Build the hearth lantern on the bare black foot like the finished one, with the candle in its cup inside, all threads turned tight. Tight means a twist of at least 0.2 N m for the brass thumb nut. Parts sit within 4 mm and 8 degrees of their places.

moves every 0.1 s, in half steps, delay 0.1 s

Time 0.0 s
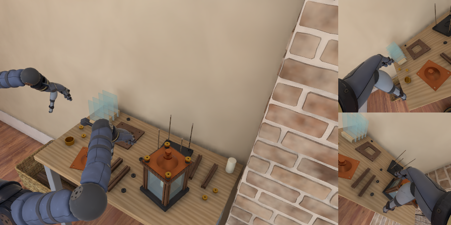C538 R460716460500600500548500588096t515488623i521606624m504606625r487607622l472604602e457662358 L383705518500600500452500412096t515512623i521394624m504394625r487393622l472396602e296683512

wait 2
Li501500500r500511501l500502501
Li502500500m501500500r500542494l502524507
Li502500500m502500500r502564467l506554496
Lr503552448l507562468
Lr502523455l504538454
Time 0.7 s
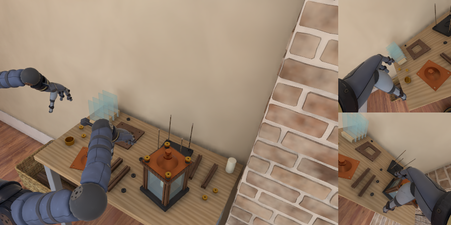C538 R460716460500600500548500588096t515488623i521606624m504606625r487607622l472604602e457662358 L383705518500600500452500412096t515512623i523395624m505394625r488436614l474422609e296683512

Lr501503475l502512463
Ll500499483
Lt500499500i501502501m500501500r500500496l501500495
L499506502t500491501i501512501m500509500l500500498
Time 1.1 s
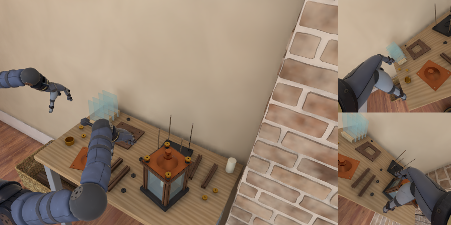C538 R460716460500600500548500588096t515488623i521606624m504606625r487607622l472604602e457662358 L383705518500600500452500412096t515512623i523394624m506394625r490460568l478461562e296683512

L498516506500498500500t500489501i500514501m500512500
L496534512500496500500t500485501i500512500m500512500l500500499
L493554517501494498500t500489500i500503499m500511500
L491572523503492500500t500494500i500504500m500505500
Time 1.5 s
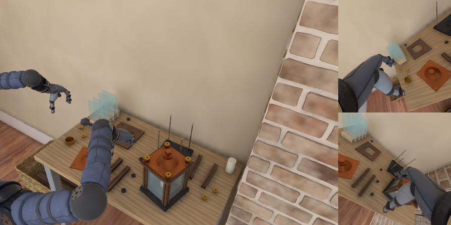C538 R460716460500600500548500588096t515488623i521606624m504606625r487607622l472604602e457662358 L383708520500600500453500412079t515501624i524408626m506405625r490460566l478461560e295685513

L490584527503492500500t500497500m500505500
L490590530501490498500t500492500i500505500e481540509
L490590530501490498500t500499500i500501500m501500500
L487590530503490500500m500501500
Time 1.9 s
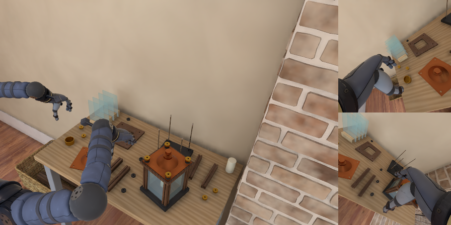C538 R460716460500600500548500588096t515488623i521606624m504606625r487607622l472604602e457662358 L381726525501600502459502409065t515493624i524413625m506412625r490460566l478461560e291694515

L489590529503490500500i500499500
L489590529501490498500m500501500
L490590530501490498500e493542502
L490592530503490500500e496540502
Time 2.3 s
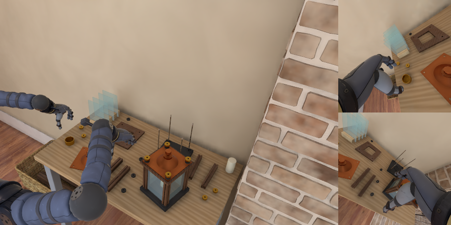C538 R460716460500600500548500588096t515488623i521606624m504606625r487607622l472604602e457662358 L378746532501600503466503406065t515493624i524413625m506413625r490460566l478461560e288704516

L489590529503490500500e497538500
L490584527501490498500
L491576526501492498500
L493556520503494500500
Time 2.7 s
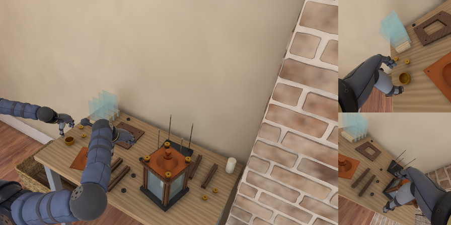C538 R460716460500600500548500588096t515488623i521606624m504606625r487607622l472604602e457662358 L376767539501600504474504403065t515493624i524413625m506413625r490460566l478461560e288715516

L494536511
L498518503
L499506502500498500500
hold
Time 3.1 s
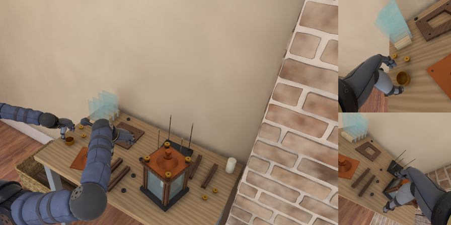C538 R460716460500600500548500588096t515488623i521606624m504606625r487607622l472604602e457662358 L375775541501600505476506403065t515493624i524413625m506413625r490460566l478461560e287717516

hold
hold
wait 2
L501506498
L501514498
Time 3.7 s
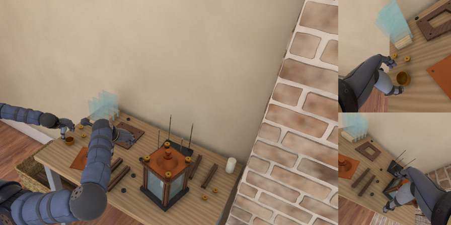C538 R460716460500600500548500588096t515488623i521606624m504606625r487607622l472604602e457662358 L375775542501600505477505403065t515493624i524413625m506413625r490460566l478461560e288718516

L500524500
L500528500500502500500
L500530500
L500528500
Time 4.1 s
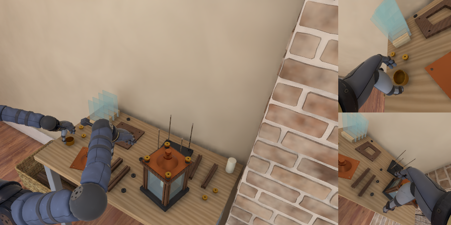C538 R460716460500600500548500588096t515488623i521606624m504606625r487607622l472604602e457662358 L375780542501600505476505403065t515493624i524413625m506413625r490460566l478461560e288720516

L498522499e503504500
L498516499
L500508500
hold
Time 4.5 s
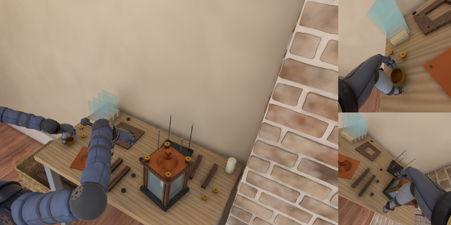C538 R460716460500600500548500588096t515488623i521606624m504606625r487607622l472604602e457662358 L375784541501600505476505403065t515493624i524413625m506413625r490460566l478461560e288722515

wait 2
Lt500495500i500505500m500505500
hold
Lt500495500i500505500m500505500
Lt500496500i500505500m500505500
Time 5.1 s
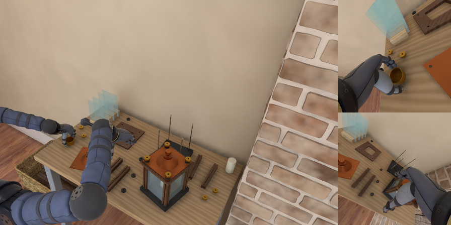C538 R460716460500600500548500588096t515488623i521606624m504606625r487607622l472604602e457662358 L375784541501600505476505403057t515489624i524417625m506417625r490460566l478461560e288722515

Lt500496500i500505500m500505500
Lt500496500i500505500m500505500
Lt500496500i500505500m500505500
Lt500501500i500505500m500505500
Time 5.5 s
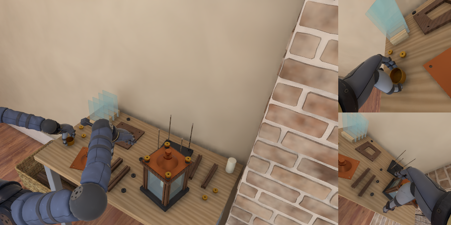C538 R460716460500600500548500588096t515488623i521606624m504606625r487607622l472604602e457662358 L375784542501600505476505403048t515486624i524422625m506422625r490460566l478461560e288722515

Lt500497500i500501500m500501500
Lt501490499i500503500m500503499r500500498l501500498
Lt501482497i499505499m500505498r500500497
Lt501481497i499507499m500507498l501500497
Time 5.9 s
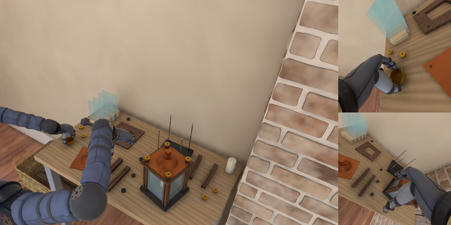C538 R460716460500600500548500588096t515488623i521606624m504606625r487607622l472604602e457662358 L375784541501600505476505403047t515486624i524423626m506424626r490460565l479461559e288722515

L500494500t501481497i499510498m500510497r500500497
L500484500t501483497r500500497l501500497
L500468500
L500456500t501482497m500509498r500500497l500499498
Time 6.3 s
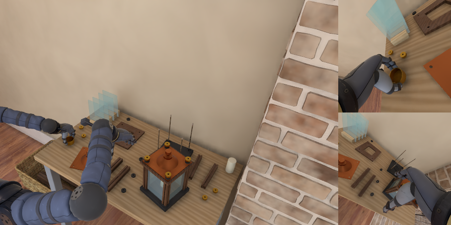C538 R460716460500600499548500588096t515488623i521606624m504606625r487607622l472604602e457662358 L375783542501600505476505403045t515484624i524424625m506424625r490460562l479461556e288721516

L500454500l500500498
L500464500
L500478500r500499498l500499498
L500490500
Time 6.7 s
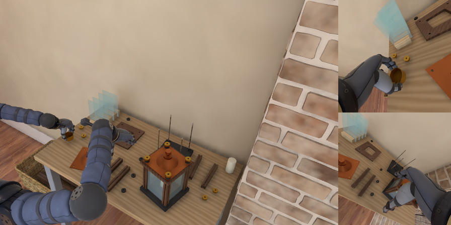C538 R460716460500600500548500588096t515488623i521606624m504606625r487607622l472604602e457662358 L375774542501600505476505403045t515484624i524424625m506424625r490460559l479461553e288718516

hold
Lr500499499l500499499
hold
Ll501501501
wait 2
Ll501501501
hold
Ll501501501
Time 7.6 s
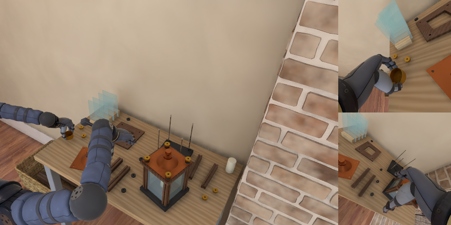C538 R460716460500600500548500588096t515488623i521606624m504606625r487607622l472604602e457662358 L375773542501600505476505403045t515484624i524424625m506424625r490458557l479461553e287717516

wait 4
L504494495500504500500
L509488492500508500500
L519478484501516498500
L528470479501524498500e502482501
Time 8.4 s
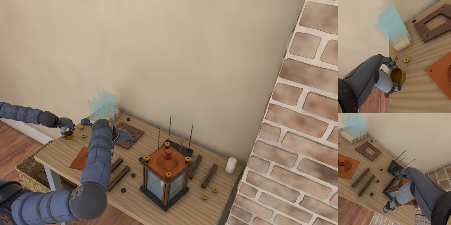C538 R460716460500600500548500588096t515488623i521606624m504606625r487607622l472604602e457662358 L377772540502600505472505404045t515484624i524424625m506424625r490458557l479461553e288717516

L533464472500532500500e506472502
L538458469498536499500e509476502
L541458465498536499500e509482502
L542456467500538500500
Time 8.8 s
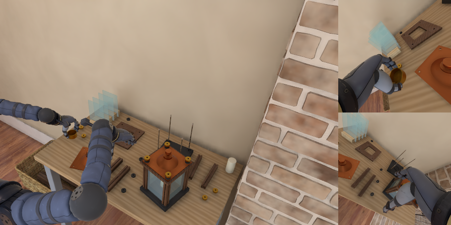C538 R460716460500600499548500588096t515488623i521606624m504606625r487607622l472604602e457662358 L384763534504600504450506414045t515484624i524424625m506424625r490458557l479461553e289712516

L541456465500538500500
L539454467500536500500
L539456467500536500500
L541456468498536499500
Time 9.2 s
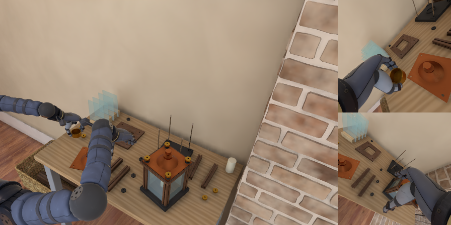C538 R460716460500600500548500588096t515488623i521606624m504606625r487607622l472604602e457662358 L394753526504600504425506434045t515484624i524424625m506424625r490458557l479461553e293707516

L541458468498536499500
L541456468500538500500
L538456469500538500500e524478498
L539458467500536497500
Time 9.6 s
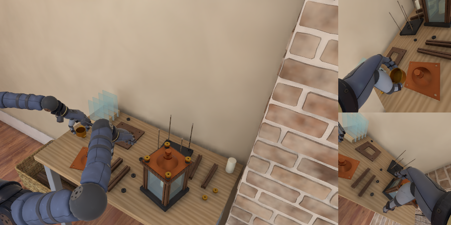C538 R460716460500600500548500588096t515488623i521606624m504606625r487607622l472604602e457662358 L402745519505600502411505454045t515484624i524424625m506424625r490458557l479461553e297705516

L539458467501536498500
L539458467500536500500
L541456468500536500500
L541456468500538500500
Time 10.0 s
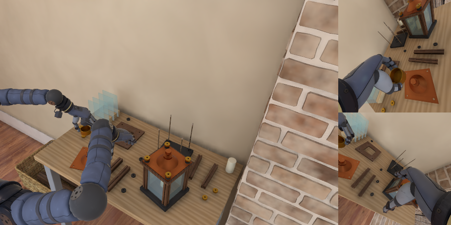C538 R460716460500600500548500588096t515488623i521606624m504606625r487607622l472604602e457662358 L411735512505600501402505480045t515484624i524424625m506424625r490458557l479461553e304701515

L541456468498538499500
L539458467498536499500
L539458467500536500500
L541456468501536498500
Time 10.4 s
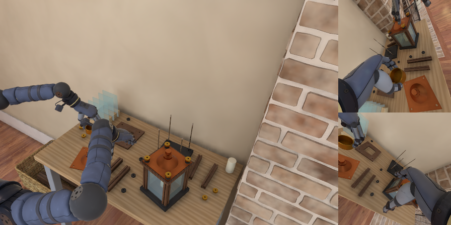C538 R460716460500600499548500588096t515488623i521606624m504606625r487607622l472604602e457662358 L420726505505600498401506508045t515484624i524424625m506424625r490458557l479461553e315700513

L541456468501536498500
L539458467500536500500
L537462470500534500500e558478468
L531468475500528500500
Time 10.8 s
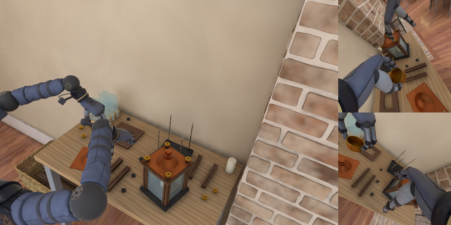C538 R460716460500600500548500588096t515488623i521606624m504606625r487607622l472604602e457662358 L430716497505600497408506538045t515484624i524424625m506424625r490458557l479461553e332696506

L520476483501520498500
L511486488501512498500
hold
L500498500
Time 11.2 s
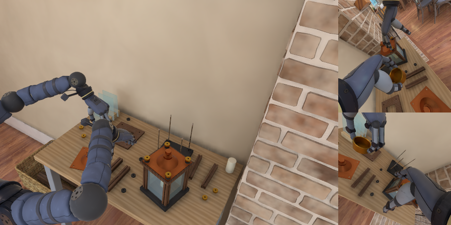C538 R460716460500600500548500588096t515488623i521606624m504606625r487607622l472604602e457662358 L433713494505600497412506547045t515484624i524424625m506424625r490458557l479461553e337694503

L499498502500500500500
hold
hold
B500500494
